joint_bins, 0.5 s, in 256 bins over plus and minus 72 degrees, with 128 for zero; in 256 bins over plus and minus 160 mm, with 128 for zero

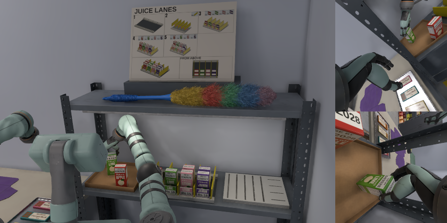R joints 105 16 -14 38 99 -107 -50, 710 15 86, 46 9 -88, -29 95 -6, 43, tips 13 8 105, 17 63 105, 3 63 105. L joints 121 85 -60 116 130 -109 90, 492 209 187, 0 0 -100, -99 13 0, 48, tips 12 -9 104, 17 -70 105, 4 -70 105. Torso joints 124. Base. Camera -478 -273 648, 96 1 -29, -1 -100 -4

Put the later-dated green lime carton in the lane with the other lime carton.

127 129 128 130 129 127 129 89 128 128 128 128 128 128 128 128 128 128 128 128 128 128 128 128 151 128 128 128 128 128 128 128 128 128 128 128 128 128
